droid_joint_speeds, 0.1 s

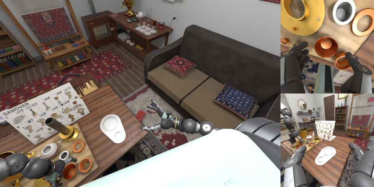R joints -36 34 5 117 -38 23 106, 376 -154 288, 58 81 -8, 82 -58 1, 118, tips 0 -69 145, 23 102 129, 0 67 147, -23 102 129. L joints 67 69 -123 111 -39 -24 -108, 298 369 87, 0 -1 -100, 63 -77 1, 102, tips 0 60 145, 23 -59 146, 0 -59 146, -23 -59 146. Torso joints 901. Base. Head -19 53. Camera 119 -27 878, 57 -20 -79, -33 -94 0

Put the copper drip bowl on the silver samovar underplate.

[0.00, 0.00, 0.00, 0.00, 0.00, 0.00, 0.00, 0.06, 0.000, 0.000, 0.000, 0.000, 0.000, 0.000, 0.000, 0.000, 0.000, 0.000, 0.000, 0.000, -0.27, -0.19, -0.04, -0.35, 0.34, 0.07, -0.15, 0.33, 0.000, -0.037, 0.000, 0.000, 0.032, 0.000, 0.000, 0.032, 0.000, 0.000, 0.032, 0.000, 0.001, 0.000, 0.000, 0.00, 0.00, 0.00]
